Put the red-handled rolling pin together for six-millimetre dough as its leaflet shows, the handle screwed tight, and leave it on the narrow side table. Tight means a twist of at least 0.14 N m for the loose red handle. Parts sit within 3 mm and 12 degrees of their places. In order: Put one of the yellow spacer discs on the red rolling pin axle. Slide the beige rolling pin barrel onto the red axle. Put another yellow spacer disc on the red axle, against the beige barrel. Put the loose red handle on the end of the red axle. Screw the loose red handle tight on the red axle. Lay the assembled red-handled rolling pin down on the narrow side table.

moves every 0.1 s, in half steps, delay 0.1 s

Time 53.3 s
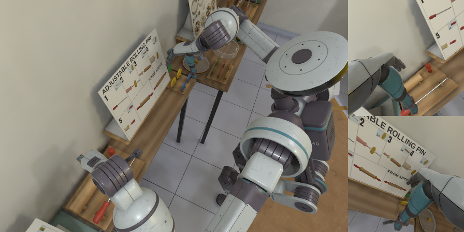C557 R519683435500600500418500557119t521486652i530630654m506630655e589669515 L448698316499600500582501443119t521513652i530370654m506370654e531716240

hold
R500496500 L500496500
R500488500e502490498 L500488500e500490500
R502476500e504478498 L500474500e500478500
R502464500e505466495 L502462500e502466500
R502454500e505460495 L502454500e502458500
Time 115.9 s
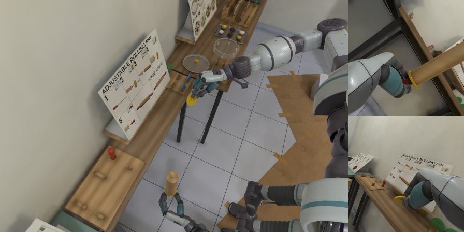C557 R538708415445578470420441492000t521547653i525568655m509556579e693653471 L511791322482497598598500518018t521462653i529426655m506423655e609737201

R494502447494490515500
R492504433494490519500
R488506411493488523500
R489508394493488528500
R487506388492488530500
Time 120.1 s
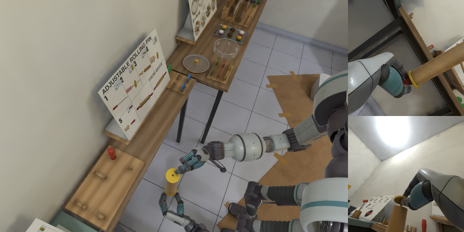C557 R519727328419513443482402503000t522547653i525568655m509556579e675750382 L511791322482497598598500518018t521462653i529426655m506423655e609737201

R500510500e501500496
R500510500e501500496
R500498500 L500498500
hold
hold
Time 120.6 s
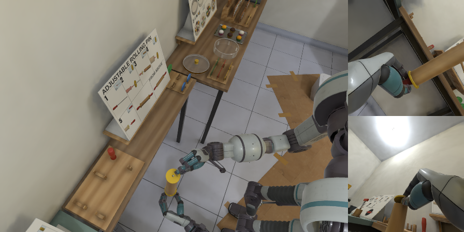C557 R519729328419513443482402503000t522549653i525569655m509556579e675750382 L511791322482497598598500518018t521462653i529426655m506423655e608737201

hold
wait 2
R503498501t502505498i501494498
R503496503t500501500i500499500
R505494502t500499500i500501500
Ri500501500
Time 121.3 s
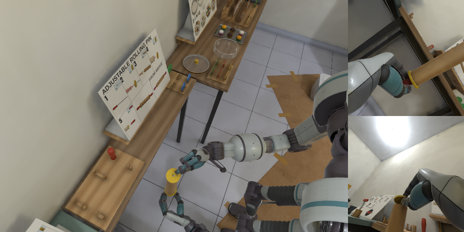C557 R520728328419514443482402503000t522547653i525570656m509556579e676750382 L511791322482497598598500518018t521462653i529426655m506423655e608737201

R505496502i500501500
R506496504t501499500i500501500
R508496506t500496500i499504500
R511496507t500493499i499506499m500500502
R519494512t499495500i499504500m500497506
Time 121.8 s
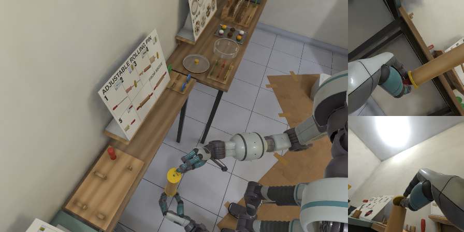C557 R521727329419514443482402503000t522544653i524573655m509556579e677750383 L511791322482497598598500518018t521462653i529426655m506422655e608737201

R525490517i500502500m500498510
R528486520m500500505
R528486520m500500503
R519490512m500500503
Rm500500503
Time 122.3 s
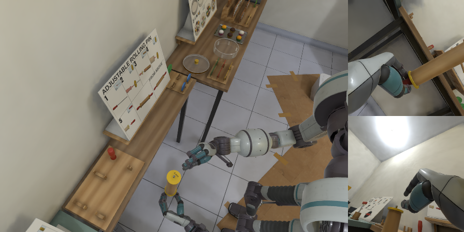C557 R527724334419514443481402503005t521540653i524576655m509554588e683747387 L511791322482497598598500518018t521462653i529426655m506422655e608737201

Rm500500503
Rm500500503
hold
hold
R501494502501500497500t500498500i499503500
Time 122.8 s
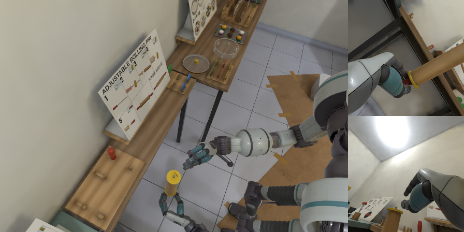C557 R528724334419514443482402503005t521540653i524576655m509554592e684747387 L511791322482497598598500518018t521462653i529426655m506422655e608737201

R499486503504498492500t500494500i499506500
R497474503505496483500t500491500i498509500
R496464506507494477500t501489500i499510500 L500498500501500497500
R496452506511492471500t501489500i499511500
R496446506512492468500t500489500i499511500
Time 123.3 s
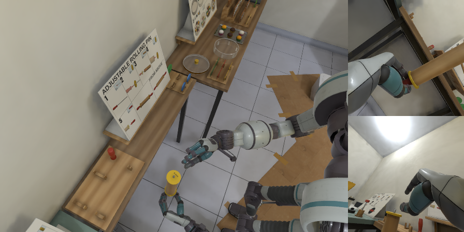C557 R527719335423526442469405498021t521529654i522587655m509554593e682744400 L511791322482497598598499518018t521462653i529426655m506422655e609737201

R496448506512496468500t500491500i499509500
R497454503511498471500 L500500500
R494458502512498473500e417406628
R486462503514500474500e410410605
R477466502516500473500e405418581
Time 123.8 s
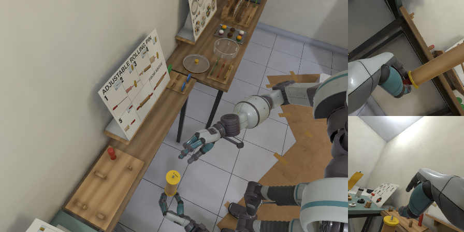C557 R526708336435551444445417488037t521519653i521597655m509554593e664723439 L511791322482497598598499518018t521462653i529426655m506422655e609737201

R462470500515504471500e396432555
R444472498517508469500e383450530 L500498500
R433476496519510468500e372462510
R430478495520512467500e364462498
R430482495520516467500e366462487
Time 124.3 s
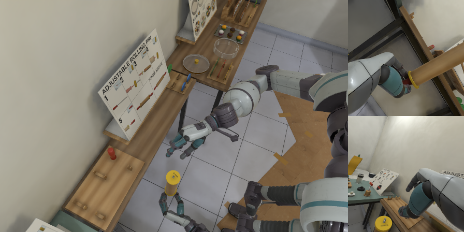C557 R513702336449574457425437481037t521519653i521597655m509554593e636708451 L511791322482497598598499518018t521462653i529426655m506422655e609737201

R430480495519520468500e369464476
R433480496517522471500e374468465
R437484494516522473500e380468459
R439486496514524474500
R439484496514526474500
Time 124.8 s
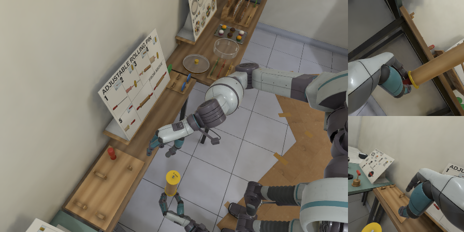C557 R496699336465591477408462488037t521519653i521597655m509554593e604699444 L511791322482497598598499518018t521462653i529426655m506422655e609737201

R436490499512526475500
R432496505513524476500
R422510514510522480500e427466455
R415520523509520482500
R407530532507518485500
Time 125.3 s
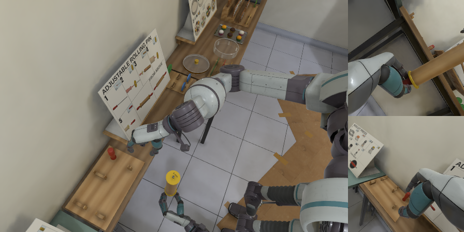C557 R479699339482598491402483506037t521519653i521597655m509554593e580691431 L511791322482497598598499518018t521462653i529426655m506422655e609737201

R402536536506516487500
R399538537504516488500e455480461
R399540537504516488500e453468463
R407542537505516490500e456464464
R418546533506514492500e464476464
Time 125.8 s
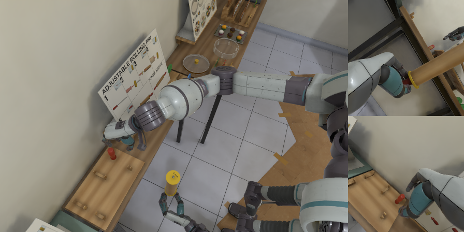C557 R454709348496600498402496519037t521519653i521597655m509554593e567684421 L511791322482497598598499518018t521462653i529426655m506422655e609737201

R441548525502510495500e476494468
R461548516501506497500
R480536509
R493526505
R500514500
